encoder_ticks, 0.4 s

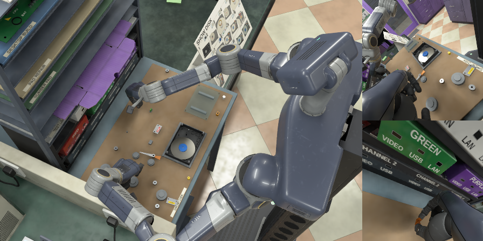R joints 10 58 -78 58 21 -72 75, 630 -71 916, -1 -3 -100, 94 -34 0, 2, tips 15 35 124, 16 60 125, 6 44 69, -10 41 61, -21 40 55. L joints 56 78 -99 72 119 -76 -91, 469 247 984, 0 0 -100, 18 98 0, 21, tips 17 -21 107, 17 -72 108, 6 -44 74, -10 -41 66, -22 -39 59. Torso joints 692. Base. Camera 129 654 2359, 18 -45 -88, -91 -42 3
2161,2713,1158,2713,2283,1229,2900,2,15,35,124,16,60,125,6,44,69,-10,41,61,-21,40,55,2687,2933,925,2871,3398,1185,1015,21,17,-21,107,17,-72,108,6,-44,74,-10,-41,66,-22,-39,59,692,0,0,2048

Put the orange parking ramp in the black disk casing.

2298,2704,1128,2926,2358,1225,2713,0,16,39,123,16,55,124,6,44,69,-10,41,61,-20,40,56,2687,2933,924,2872,3397,1186,1015,21,17,-22,107,16,-72,108,6,-44,74,-10,-41,66,-21,-39,59,692,0,0,2048
